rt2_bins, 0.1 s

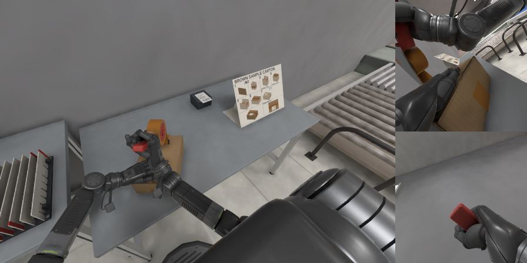R 475 -31 317, 72 61 34, 18 -63 76, 0, tips 27 51 114, 21 43 91, 6 33 76, -8 27 73, -20 27 73. L 444 -44 47, 0 -45 -89, 0 89 -45, 28, tips 51 -105 74, 27 -143 97, 4 -153 102, -18 -144 98, -40 -123 85. Base. Head -32 46. Camera 59 -42 700, 59 -37 -72, -53 -85 0

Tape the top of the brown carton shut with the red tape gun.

0 128 128 128 128 128 128 255 128 128 128 128 128 128 128 128 128 128 128 128 128 128 128 128 128 128 128 128 128 188 128 128 128 128 128 128 128 128 128 128 128 128 128 128 128 128 128 128 128 128
